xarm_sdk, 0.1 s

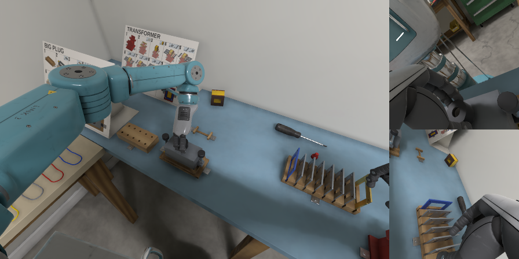R 380 -337 192, 1 0 -100, 87 50 1, 18, tips 15 24 124, 15 70 125, 7 43 74. L 463 155 106, 0 0 -100, 99 16 0, 30, tips 16 -24 124, 24 -68 126, 6 -69 125. Base. Head 15 48. Camera 120 20 577, 65 17 -74, 26 -97 0
right.set_servo_cartesian([379.6, -337.2, 192.4, 179.6, 0.2, 119.9])
right.set_gripper_position(159)
right.move_thumb(15.0, 23.7, 124.4)
right.move_index(15.2, 70.2, 125.4)
right.move_middle(6.6, 43.2, 74.0)
left.set_servo_cartesian([462.7, 154.5, 106.4, 179.9, 0.0, 99.1])
left.set_gripper_position(264)
left.move_thumb(15.5, -24.0, 124.1)
left.move_index(24.3, -68.2, 125.6)
left.move_middle(6.2, -69.5, 125.4)
base.move(0.0, 0.0, 0.0)
head.move(15.1, 48.0)

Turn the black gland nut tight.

right.set_servo_cartesian([379.7, -337.1, 192.3, 179.5, 0.2, 119.9])
right.set_gripper_position(162)
right.move_thumb(15.2, 24.2, 124.5)
right.move_index(15.2, 69.4, 125.4)
right.move_middle(6.6, 43.2, 73.7)
left.set_servo_cartesian([462.6, 153.7, 106.5, 179.8, -0.4, 94.9])
left.set_gripper_position(132)
left.move_thumb(14.4, -41.0, 119.4)
left.move_index(23.1, -58.5, 123.6)
left.move_middle(5.6, -60.7, 123.3)
base.move(-0.1, 0.0, 0.0)
